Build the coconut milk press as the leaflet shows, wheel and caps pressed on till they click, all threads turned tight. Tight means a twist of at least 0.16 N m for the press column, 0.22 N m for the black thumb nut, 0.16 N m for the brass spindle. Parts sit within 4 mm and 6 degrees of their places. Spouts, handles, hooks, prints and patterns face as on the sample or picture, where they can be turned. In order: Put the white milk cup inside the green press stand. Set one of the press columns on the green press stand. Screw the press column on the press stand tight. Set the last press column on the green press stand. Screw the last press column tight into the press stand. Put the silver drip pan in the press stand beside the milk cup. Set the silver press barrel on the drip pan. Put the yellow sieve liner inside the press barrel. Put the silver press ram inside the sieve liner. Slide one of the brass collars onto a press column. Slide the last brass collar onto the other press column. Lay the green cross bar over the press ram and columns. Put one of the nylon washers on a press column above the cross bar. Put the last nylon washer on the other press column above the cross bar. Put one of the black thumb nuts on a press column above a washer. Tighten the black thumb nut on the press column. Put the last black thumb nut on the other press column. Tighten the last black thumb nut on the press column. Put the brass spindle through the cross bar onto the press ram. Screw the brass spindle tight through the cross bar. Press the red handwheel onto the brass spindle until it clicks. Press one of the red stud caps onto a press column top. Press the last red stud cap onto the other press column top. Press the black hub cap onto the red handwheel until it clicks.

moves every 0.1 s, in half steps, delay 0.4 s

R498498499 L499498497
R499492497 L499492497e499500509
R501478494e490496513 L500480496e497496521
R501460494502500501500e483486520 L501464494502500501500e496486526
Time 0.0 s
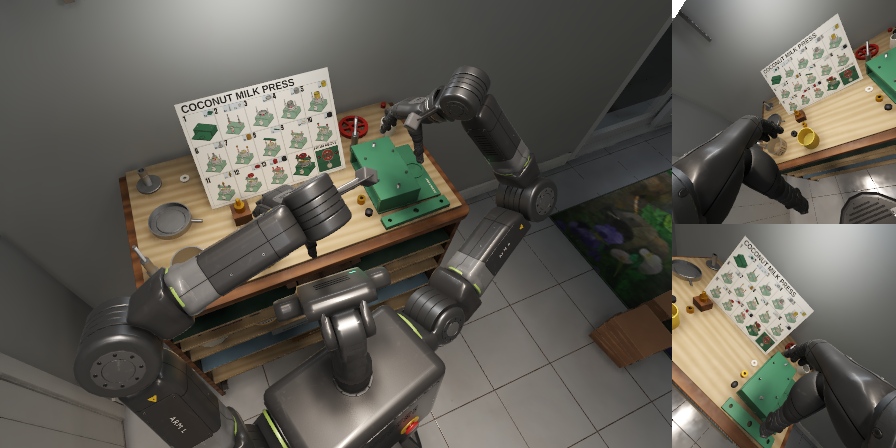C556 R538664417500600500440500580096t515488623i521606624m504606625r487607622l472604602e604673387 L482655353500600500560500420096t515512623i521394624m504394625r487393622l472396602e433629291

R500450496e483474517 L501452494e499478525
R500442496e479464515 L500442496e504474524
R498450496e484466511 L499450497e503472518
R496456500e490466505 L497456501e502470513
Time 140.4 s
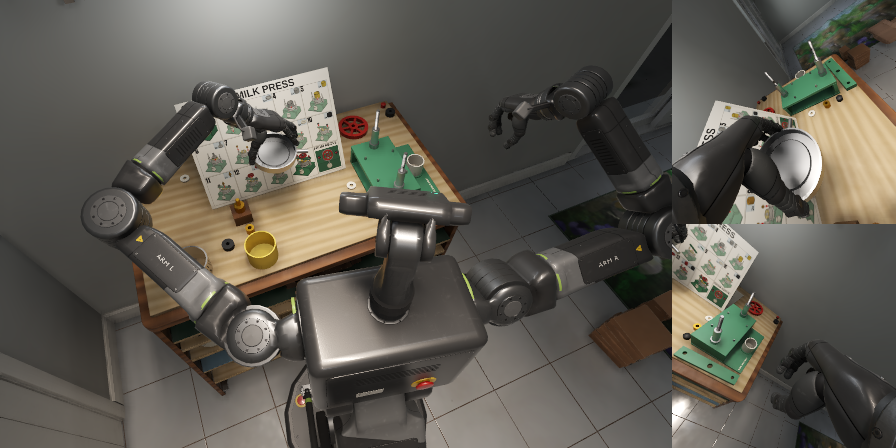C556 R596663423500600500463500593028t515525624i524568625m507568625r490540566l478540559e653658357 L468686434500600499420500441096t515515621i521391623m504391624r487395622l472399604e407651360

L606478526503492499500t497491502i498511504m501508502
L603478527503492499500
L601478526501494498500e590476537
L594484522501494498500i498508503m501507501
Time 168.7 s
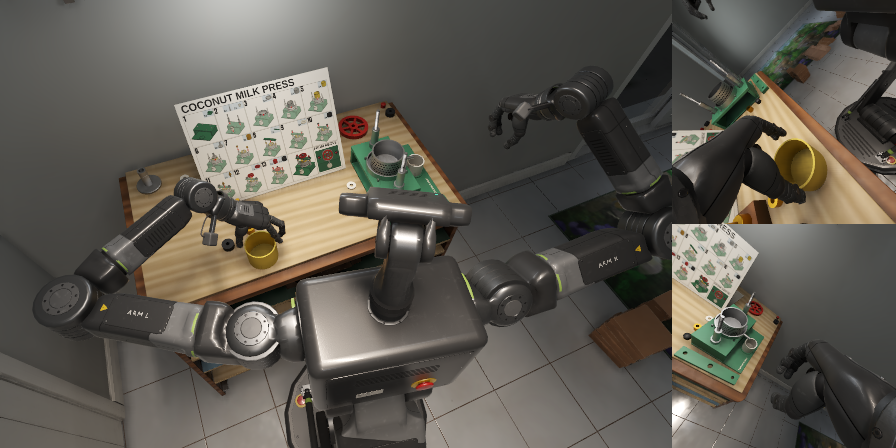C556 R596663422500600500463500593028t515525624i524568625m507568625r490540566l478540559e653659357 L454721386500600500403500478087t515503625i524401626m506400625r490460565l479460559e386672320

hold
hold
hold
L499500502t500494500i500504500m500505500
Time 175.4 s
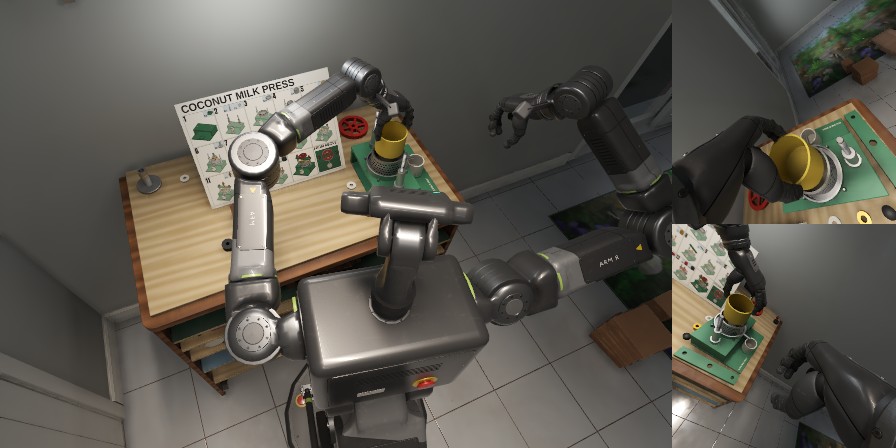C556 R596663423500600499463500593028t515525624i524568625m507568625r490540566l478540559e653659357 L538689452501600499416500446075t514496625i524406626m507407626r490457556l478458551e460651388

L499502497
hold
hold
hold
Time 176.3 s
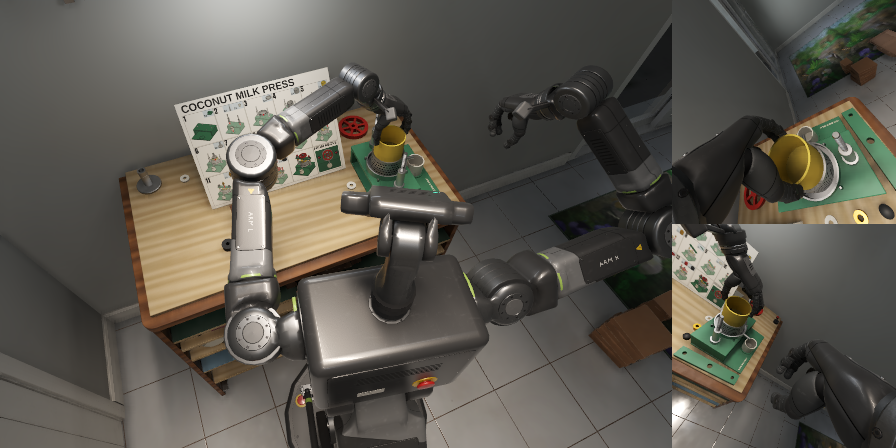C556 R596663423500600499463500593028t515525624i524568625m507568625r490540566l478540559e653659357 L537691452501600499416500446075t515496625i524406626m507407626r490457556l478458551e459652388

L498538499
L497528498
L498518496
L498510496
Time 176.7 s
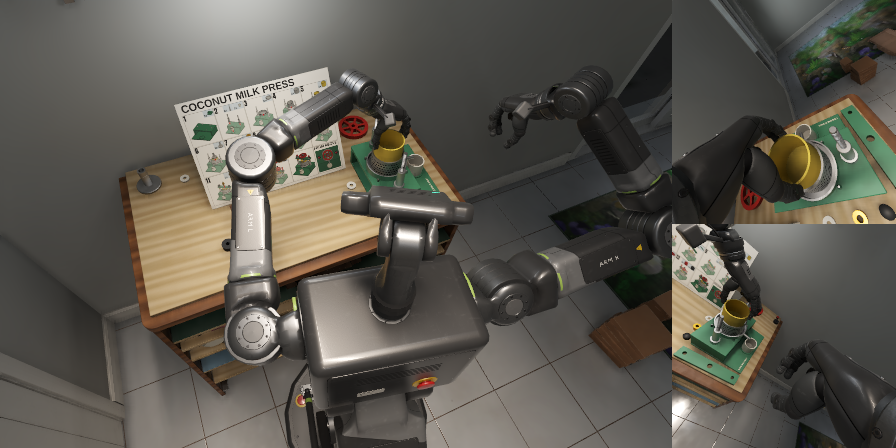C556 R596663423500600499463500593028t515525624i524568625m507568625r490540566l478540559e653659357 L537698452501600498416500446075t515496625i524406626m507407626r490457556l478458551e458655389

L499506497
L498504499
hold
hold
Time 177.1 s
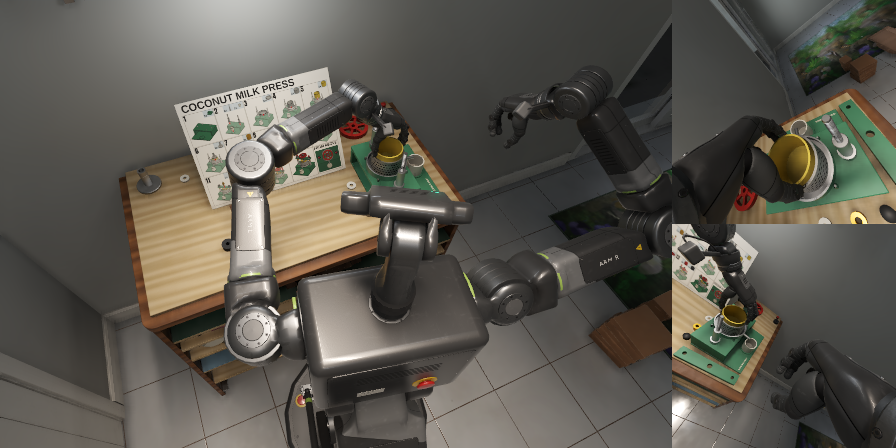C556 R596663423500600499463500593028t515525624i524568625m507568625r490540566l478540559e653659357 L537703452501600499416500446075t515496625i524406626m507407626r490457556l478458551e457658389

hold
hold
L498502496
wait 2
L497502498497500501500t501489500i499505500m500506500
Lt500496500i500502500m500502500
Lt500501500i500499500m500499500
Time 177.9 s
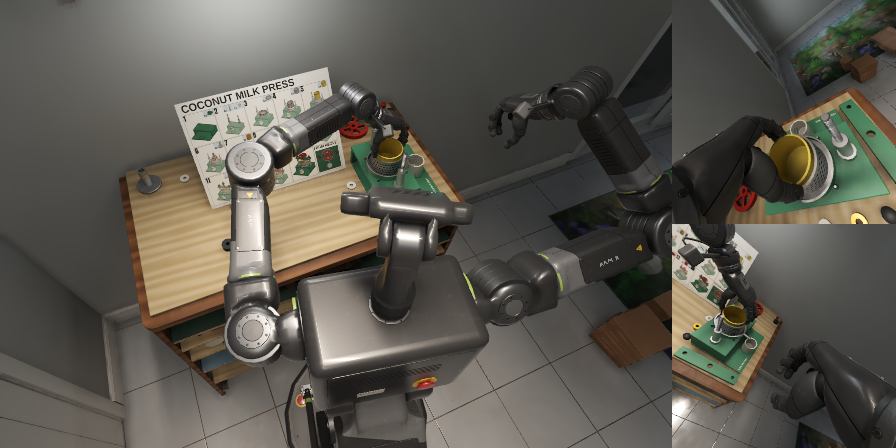C556 R596663423500600500463500593028t515525624i524568625m507568625r490540566l478540559e653659357 L537703452501600499416501446075t515496625i524407626m507407625r490457556l478458551e457658389

L499498497t500501500i500498500
L499490497t500501500i500498500m500498500
L499480497t500502500i500498500m500497500
Re500502500 L497474498t500506500i500496500m500495500r500501501l500501501e507480497
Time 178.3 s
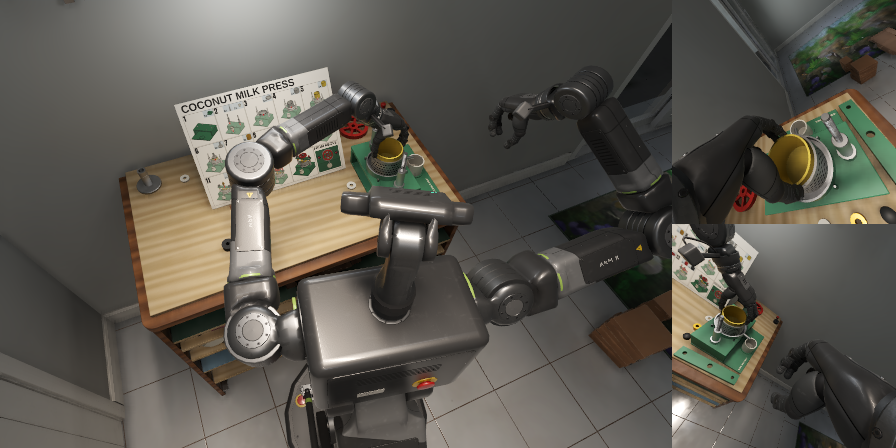C556 R596663423500600500463500593028t515525624i524568625m507568625r490540566l478540559e653659357 L537703452502600499416501446076t515497624i524406626m507407625r490457556l478458551e457659389

L498476496m500496500r500501502l500500503
L498482496i500499500r500502506l500501504
L499492497r500501504l501503504
Lr500502506l501502505
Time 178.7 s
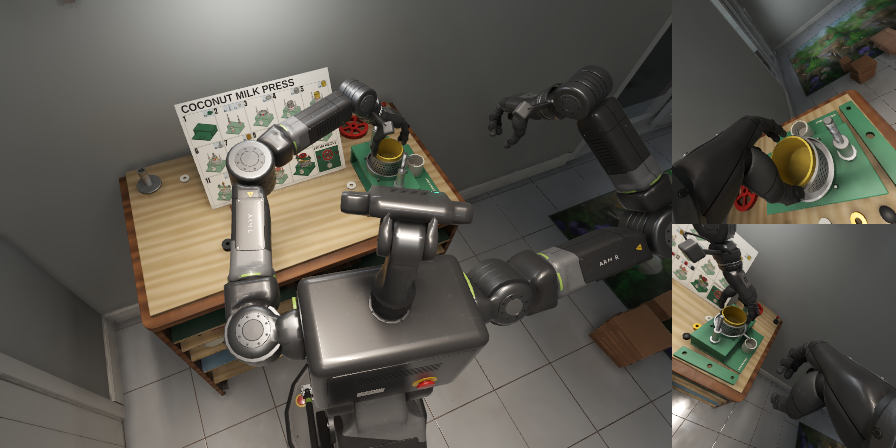C556 R596664423500600499463500593028t515525624i524568625m507568625r490540566l478540559e653659357 L537700452501600498416500446083t515501624i524403626m507403625r490457556l478458551e458656389

Lr500501505
L497498498t500497500i500502500m500503500r500501505l500500503
L490492497t500491500i500507500m500509500
L481484496500498500500t500488500i500511500m500512500r500500501
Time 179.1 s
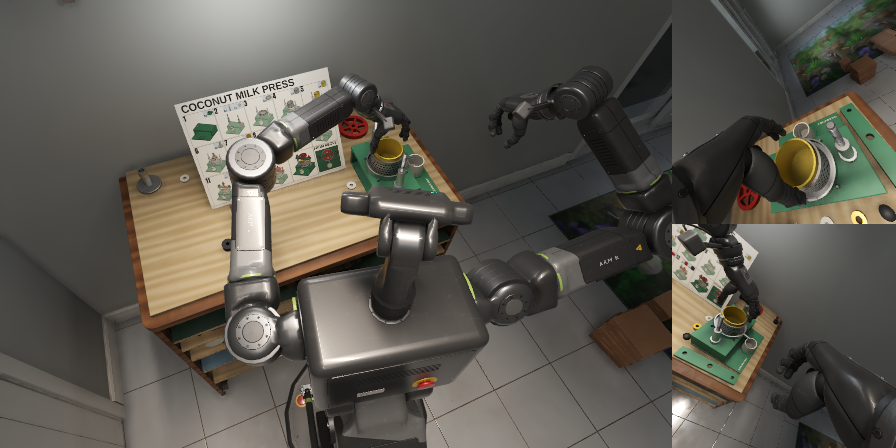C556 R596663423500600500463500593028t515525624i524568625m507568625r490540566l478540559e653659357 L537698452501600498416500446089t515505624i524402626m507401625r490459561l478461556e458655389

L458480491500494500500t500488500i500510500m500512500
L433480488501490498500t500489500i500510500m500512500
L408482487501480498500t500489500i500510500m500512500
L396486487500468500500t500490500i500510500m500512500e417466464
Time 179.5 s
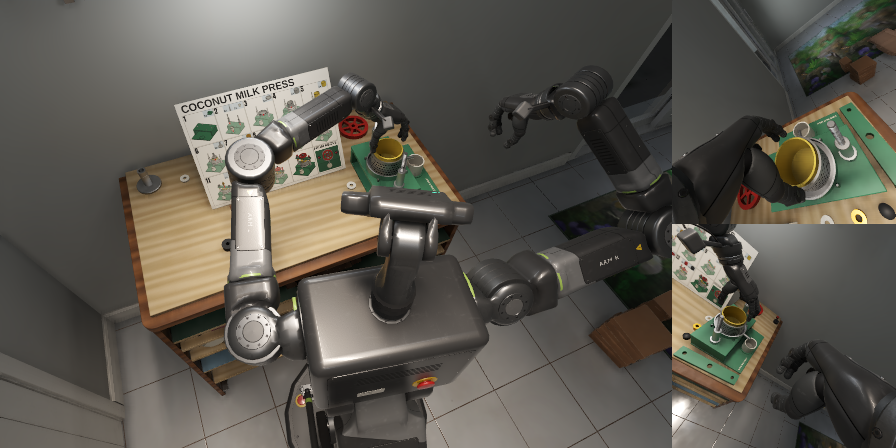C556 R596664423500600499463500593028t515525624i524568625m507568625r490540566l478540559e653659357 L536698452501600498416500445078t515499625i524406626m507407625r490460566l478461559e458655389

L390488485499458502500t500492500i500510500m500505500
L391486484500450500500t500498500i500506500m500504500
L393488485502448501500t500497500i500504500
L392488486499446502500i500502500m500503500e444466450
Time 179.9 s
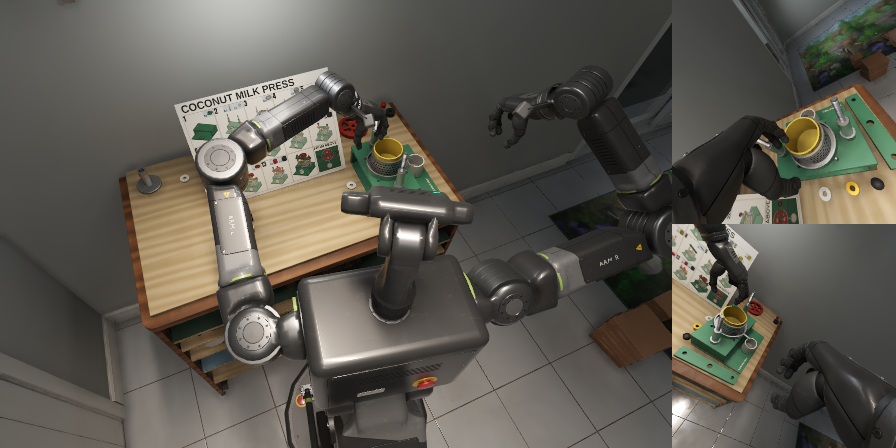C556 R596663423500600499463500593028t515525624i524568625m507568625r490540566l478540559e653659357 L521694450502600499423501436050t515485625i524420626m507422625r490460566l478461559e445652385

L390490485499446502500t500493499i500505499m500505499r500500498l501500499e451466450
L390490485499446502500t500499500i500501500m500501500r499500500l501500500e455472450
L390488485500446500500i500499500m500499500r500500501e461478453
L390488485500446500500r500500501l500500501e464482455
